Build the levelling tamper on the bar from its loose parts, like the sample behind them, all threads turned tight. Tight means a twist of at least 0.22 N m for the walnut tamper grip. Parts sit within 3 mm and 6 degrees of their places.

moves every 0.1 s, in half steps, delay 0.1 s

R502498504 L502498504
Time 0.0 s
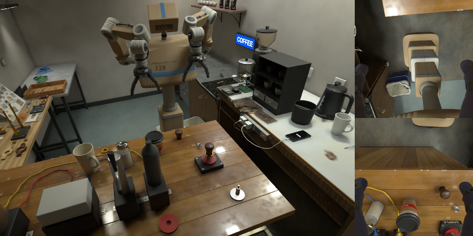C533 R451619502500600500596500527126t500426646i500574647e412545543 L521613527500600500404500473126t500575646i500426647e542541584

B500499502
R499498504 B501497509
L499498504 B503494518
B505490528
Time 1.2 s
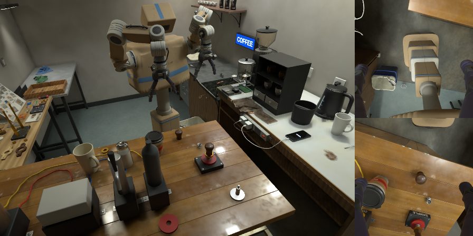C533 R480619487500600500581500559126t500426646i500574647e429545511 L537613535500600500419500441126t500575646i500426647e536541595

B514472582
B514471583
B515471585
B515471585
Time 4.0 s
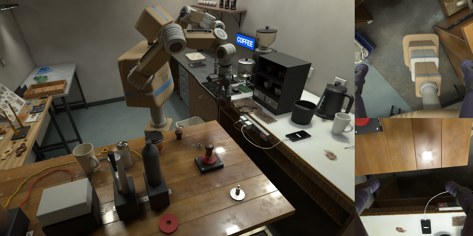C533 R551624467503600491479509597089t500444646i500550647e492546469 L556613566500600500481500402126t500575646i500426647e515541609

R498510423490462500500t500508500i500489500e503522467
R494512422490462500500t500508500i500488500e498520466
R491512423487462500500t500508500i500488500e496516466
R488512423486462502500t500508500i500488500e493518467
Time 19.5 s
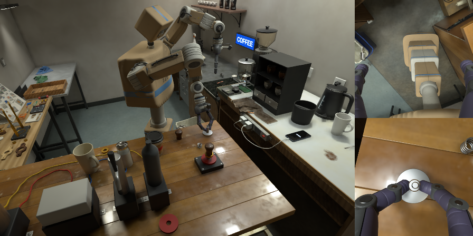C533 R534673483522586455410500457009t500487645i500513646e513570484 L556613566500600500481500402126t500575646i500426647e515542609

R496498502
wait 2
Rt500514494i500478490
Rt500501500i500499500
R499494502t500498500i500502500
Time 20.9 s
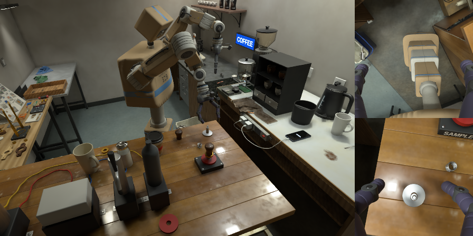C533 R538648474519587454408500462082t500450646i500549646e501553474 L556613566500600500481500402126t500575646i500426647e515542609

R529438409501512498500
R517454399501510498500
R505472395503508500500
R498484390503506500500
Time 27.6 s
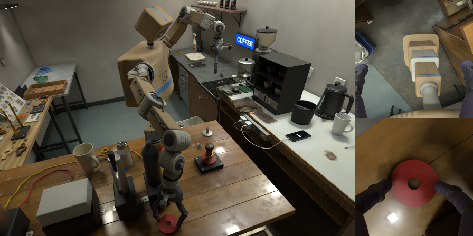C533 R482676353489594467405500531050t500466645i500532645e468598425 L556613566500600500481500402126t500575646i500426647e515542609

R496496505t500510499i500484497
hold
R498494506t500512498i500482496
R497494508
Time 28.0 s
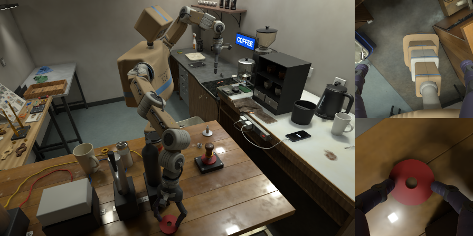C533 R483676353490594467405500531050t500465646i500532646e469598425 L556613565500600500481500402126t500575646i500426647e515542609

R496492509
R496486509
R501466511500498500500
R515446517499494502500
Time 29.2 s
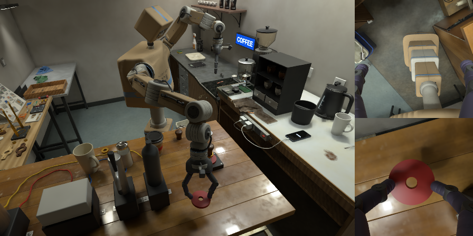C533 R517656368501594466400499495050t500465646i500532646e480584431 L556613565500600500481500402126t500575646i500426647e515542610

R578464575501474498500
R570468583501478498500
R562472590500480500500
R559472598500482500500
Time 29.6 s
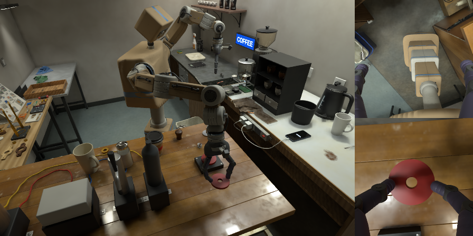C533 R534650383508594466403500477050t500465646i500532646e484579435 L556613566500600500481500402126t500575646i500426647e515542610

R556472598501484498500e522474524
R553472599501484498500e527470531
R548474602500484500500e529468535
R541478607500486500500e526472535
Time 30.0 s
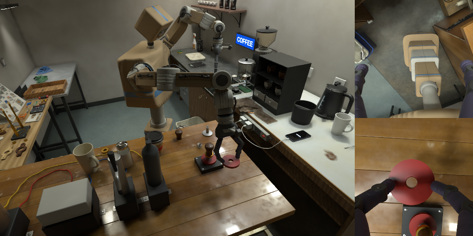C533 R547645403512594467406500465050t500465646i500532646e488573440 L556613566500600500481500402126t500575646i500426647e515541610

R529480610501488498500e523470533
R514486614503492500500e517466533
R497490616e514464534
R484494613e510466533
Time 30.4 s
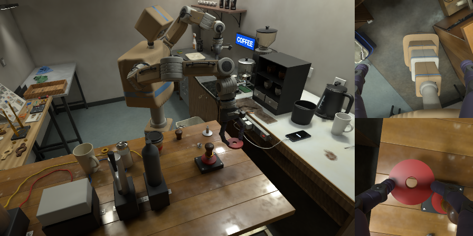C533 R553642426515594468409500458050t500465646i500532646e490565446 L556613566500600500481500402126t500575646i500426647e515541609

R471498614500502500500e507466533
R462502612500504500500e510472533
R458504611502506501500e512472537
R457506613502508501500e519474545
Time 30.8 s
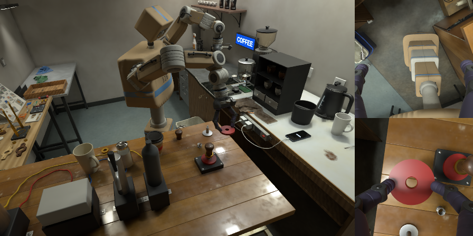C533 R547642449514593467409500459050t500465646i500532646e492558453 L556613566500600500481500402126t500575646i500426647e515542609

R458508611502508501500e523476553
R457514608502506501500e525480559
R459522607502504501500e529492560
R457532606502504501500e537504561
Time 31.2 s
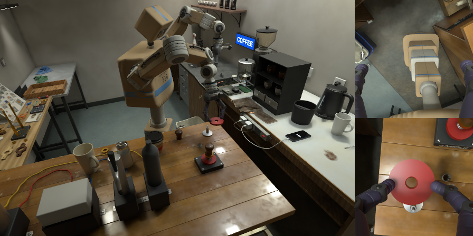C533 R539645472513593467407500464050t500465646i500532646e497554465 L556613566500600500481500402126t500575646i500426647e515542609

R458540601502504501500
R461544594502504501500
R467536576
R474526553500502500500
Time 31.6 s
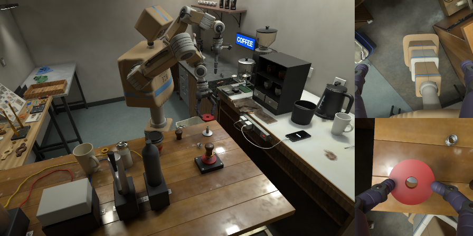C533 R531654492511594467406499466050t500465646i500532646e505557478 L556613566500600500481500402126t500575646i500426647e515542609

R485512529
hold
R497498500
hold
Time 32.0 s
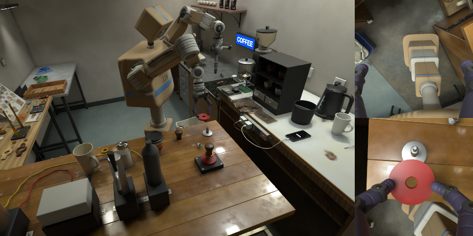C533 R529657497511593466406499467050t500465646i500532646e507559481 L556613566500600500481500402126t500575646i500426647e515542609

hold
hold
R497496500
R500496497
hold
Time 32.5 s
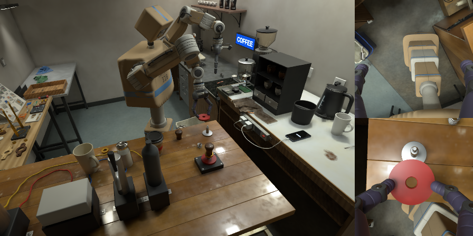C533 R529657497511594467406499467050t500465646i500532646e506559481 L556613566500600500481500402126t500575646i500426647e515542609

R498498499
hold
hold
R502498481
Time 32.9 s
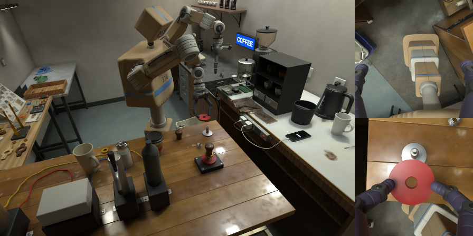C533 R529657496511594467406499467050t500465646i500532646e506559480 L556613566500600500481500402126t500575646i500426647e515542609

R509500462
R512502449
R513506447
R508516463
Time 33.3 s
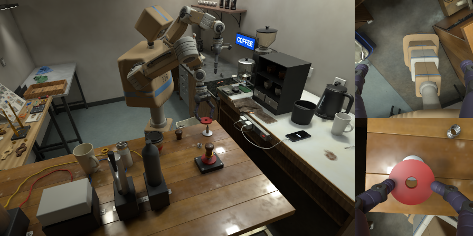C533 R532658486511594467406499467050t500465646i500532646e505560472 L556613566500600500481500402126t500575646i500426647e515542609

R503528482
R498534496
R498534503e515524504
R498536503e515524507
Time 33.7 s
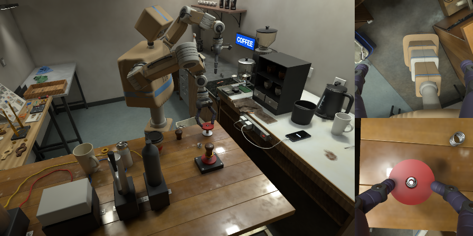C533 R532666484511594467406499467050t500465646i500532646e507565471 L556613566500600500481500402126t500575646i500426647e515542609

R498536503e515526507
R498534503
R496530502
R496516502
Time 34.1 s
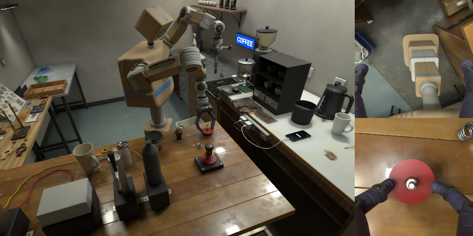C533 R532673483511594467406499467049t500465646i500531646e510571472 L556613566500600500481500402126t500575646i500426647e515542609

hold
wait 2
Rt500510499i500484497
Rt500499502i500498502
Rt500479505i500520505
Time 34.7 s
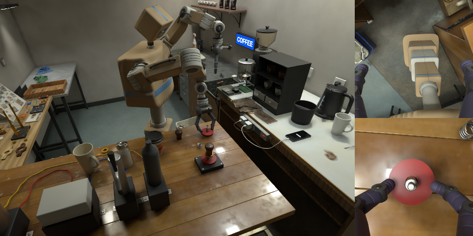C533 R532674484511593466406499467049t500465646i500531646e510571472 L556613566500600500481500402126t500575646i500426647e515542609

Rt500465502i500538502
Rt500464499i500536500
Rt500478495i500523496
Rt500493497i500512496
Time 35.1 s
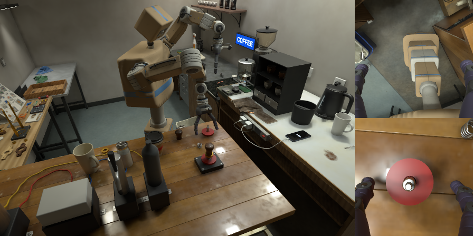C533 R533674483511594467406500467121t500429648i500567649e510571472 L557613566500600500481500402126t500575646i500426647e515542609

R496496502t500496499i500507498
Rt500499500
Rt500498500
R499490502t500508500i500491500
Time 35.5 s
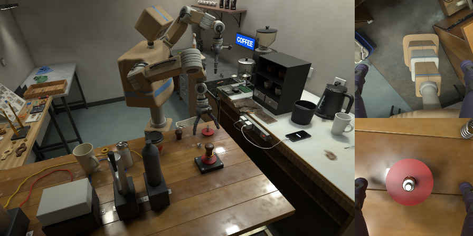C533 R532674484511594467406500467126t500426646i500574647e510571472 L556613566500600500481500402126t500575646i500426647e515542609

R499466502t500512500i500488500
R497438500i500489500
R496412502t500508499i500489499
R495396496500502500500t500506500i500489500
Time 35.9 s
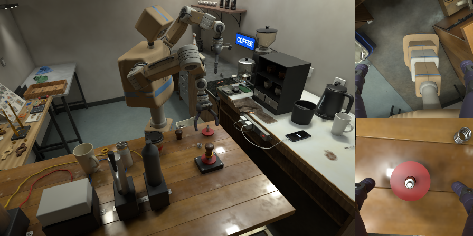C533 R533663483512594467406500467105t500438646i500560647e506563471 L556613566500600500481500402126t500575646i500426647e515542609

R493392480500508500500t500506500i500489500e448432483
R491394466500514500500t500506500i500488500e438426485
R490398457500516503500t500507499i500488496e436434489
R490408457500516503500t500507500i500488492e443450489
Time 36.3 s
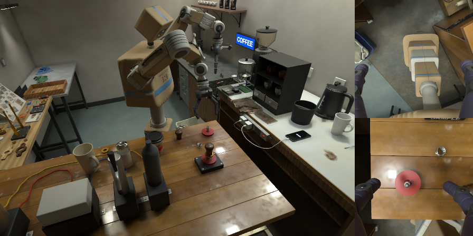C533 R531641477509594467403500475082t500447646i500545646e493548467 L556613566500600500481500402126t500575646i500426647e515542609

R490428467499512502500t500508500i500487485e456462499
R491450478498508499500t500508498i500496493e470470510
R496472492t500508494i500497493e484484511
R498490499t500508491i500499497
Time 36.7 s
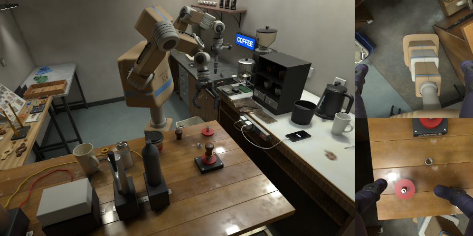C533 R530630471507594466402500481061t500457644i500535635e484541466 L556613566500600500481500402126t500575646i500426647e515542609

R499498502499502502500t500509490
Rt500504494
Rt500502496
Rt500501497
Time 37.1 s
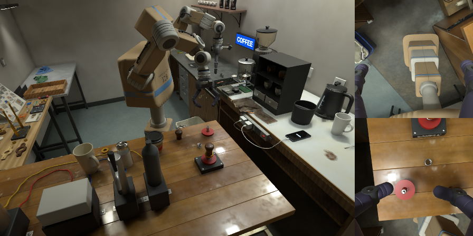C533 R530630471506594466402499482052t500464634i500533632e485541467 L556613566500600500481500402126t500575646i500426647e515542609

Rt500503498i500499500 B500500498
Rt500502502i500494498 B499500490
Rt500500501i500500499 B498500477
Rt500499499i500501500 B497501463
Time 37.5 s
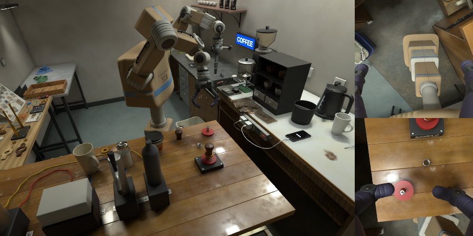C533 R527630469505594466401499485047t500466634i500530631e481541466 L556613563500600500478500403126t500575646i500426647e516542607

Rt500500498 B497501449
Rt500501497 B496501439
B495502432
B495502428
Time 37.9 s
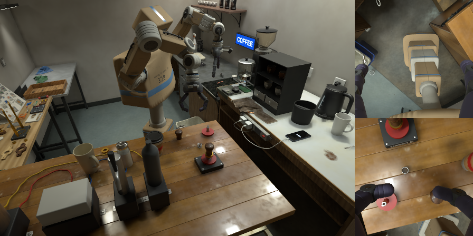C533 R507630458499594465400499502048t500467631i500532631e462541464 L553613546500600500461500408126t500575646i500426647e521542597

B495501426
B495501428
B495502434
B496502442
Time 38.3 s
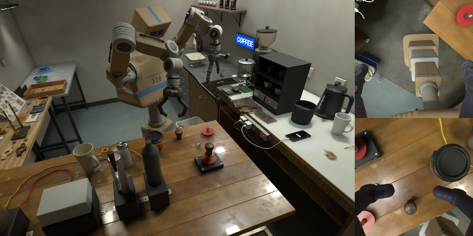C533 R482630450492594466403500523048t500467631i500532631e439541465 L544613526500600501443500418126t500575646i500426647e524542583

B497501453
R501496506 B498500466
B498500481
B499500491
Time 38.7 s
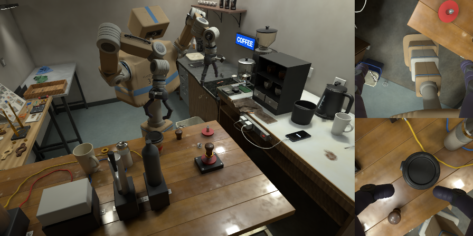C533 R469630449488594468406500533048t500467631i500532631e428541468 L539613517500600500434500425126t500575646i500426647e525542576

B501499488
B504498475
B506497460
B507496448
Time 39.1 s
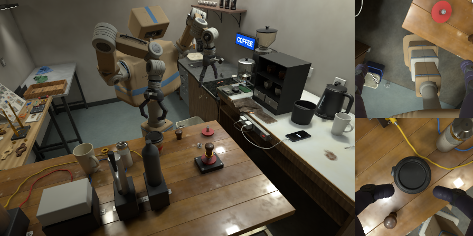C533 R461630447486594468408499540048t500467631i500532631e421541468 L536613510500600500429500429126t500575646i500426647e526542569

B508495437
B509494430
B509494427
B509494426
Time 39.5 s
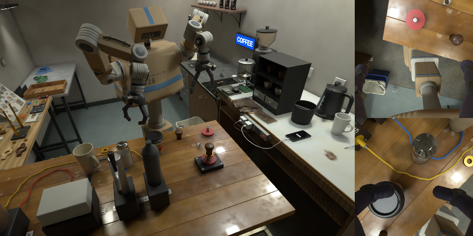C533 R438630442480594472418499557048t500467631i500532631e403541472 L524613490500600500417500445126t500575646i500426647e525542550

B509494428
B508494434
B507495442
B506496453
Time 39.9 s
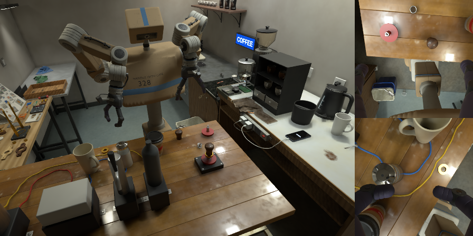C533 R414630443475594476431500572048t500467631i500532631e386541479 L508613473500600500407500462126t500575646i500426647e521542531

B505497466
B502498481
L504498505
hold
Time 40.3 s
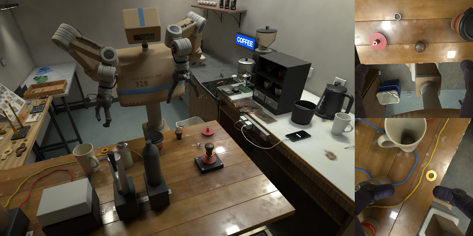C533 R406630444473594478436499577048t500467631i500532631e380541482 L501613467500600500405500469126t500575646i500426647e519542525

hold
hold
hold
hold
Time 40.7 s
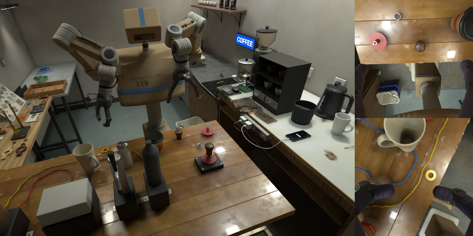C533 R406630444473594478436499577048t500467631i500532631e380541482 L501613468500600500405500469126t500575646i500426647e519542525

hold
hold
L510522500500492500500t500496500i500505500
L520548493500484500500t500488500i500512500
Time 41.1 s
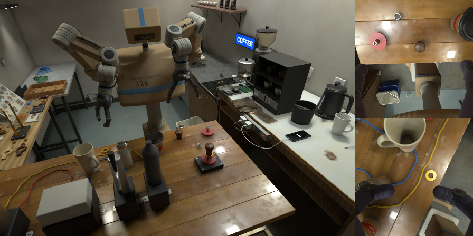C533 R406630445473594478436500577048t500467631i500532631e380541482 L502615467500600500406500467126t500574646i500427647e520542524

L528574486500476500500t500488500i500512500
L533590483499470502500t500490500i500511500
L537598481497468500500t500493500i500511500
L537598481498468499500t500495500i500511500
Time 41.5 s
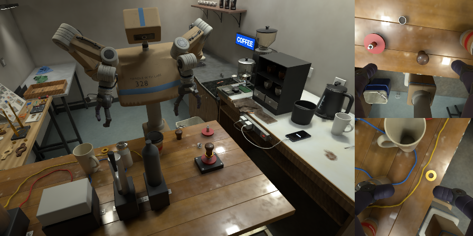C533 R406630444473594478436499577048t500467631i500532631e380541482 L508633463500600500414500448100t500559646i500442647e529552516

L536598482498468499500t500495500i500511500
L536598482498468499500t500494500i500511500
L536598482497468500500t500493500i500511500
L535594484497468500500t500492500i500511500
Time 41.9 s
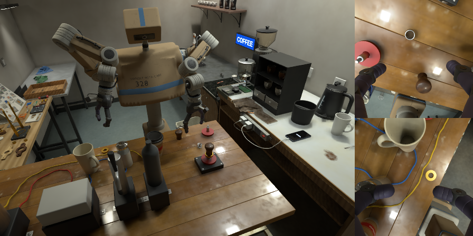C533 R406630444473594478436500577048t500467631i500532631e380541482 L516655458500600500429500430080t500552646i500456647e534566509

L528574486497474500500t500492500i500512500
L520554490498482499500t500492500i500512500e505556481
L510526497500492500500t500492500i500506500
Lt500492500i500506500
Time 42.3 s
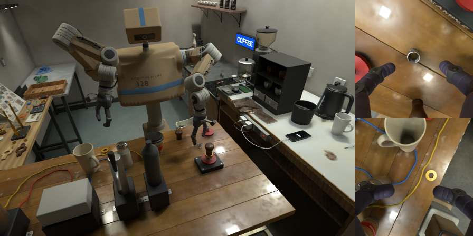C533 R406630444473594478436499577048t500467631i500532631e380541482 L520668455500600500439500420057t500542646i500468647e536576505

Lt500489500
L501496506498500499500t500496500i500502500
Lt500488497i500519494
Lt500495500i500501500
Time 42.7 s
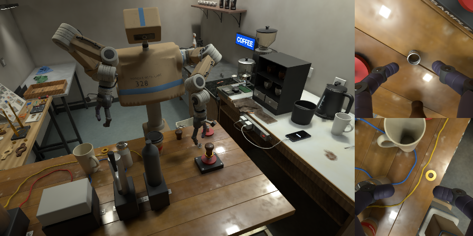C533 R406630445473594478436499577048t500467631i500532631e380541482 L520668455500600500440500420041t500532646i500474646e537576506

L500496503t500485496i500519494
Lt500500501i500492502
L499504504
L499516504t500506502
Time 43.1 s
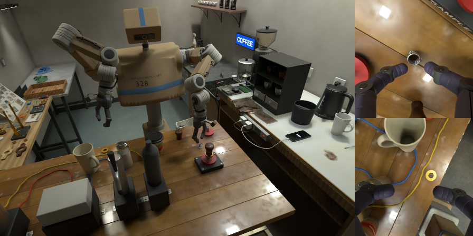C533 R406630444473594478436499577048t500467631i500532631e380541482 L520668455500600500440500420031t500526645i500478645e536576505

L499526504
L499528504
L499528504
L500526503
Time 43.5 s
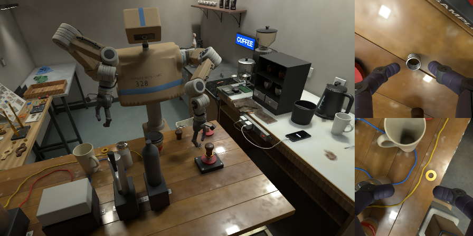C533 R406630444473594478436499577048t500467631i500532631e380541482 L520674455500600500440500420039t500528646i500473646e536580504

L499520504
hold
hold
hold
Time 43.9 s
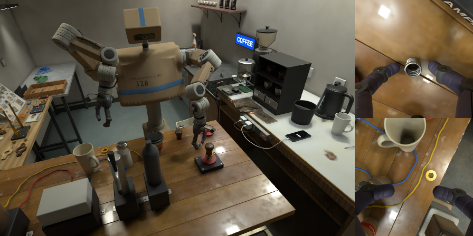C533 R406630444473594478436499577048t500467631i500532631e380541482 L520677455500600500439500420039t500528646i500473646e536582504

hold
hold
L502496507
L502494507
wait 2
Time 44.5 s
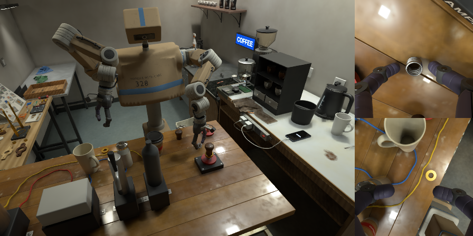C533 R406630444473594478436499577048t500467631i500532631e380541482 L520676456500600500440500420039t500528646i500473646e537582504

L499498504
Lt500496500i500503500
Lt500495500i500504500
Lt500495500i500504500
Lt500495500i500504500
Lt500495500i500504500
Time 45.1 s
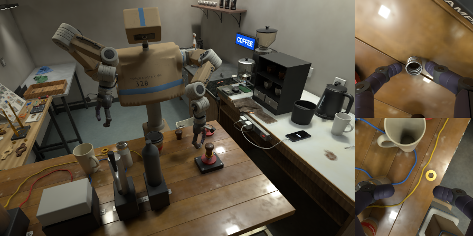C533 R406630444473594478436499577048t500467631i500532631e380541482 L520676456500600500440500420029t500522646i500477646e536582504

Lt500495500i500504500
Lt500495500i500504500
Lt500495500i500504500
Lt500499499i500502499
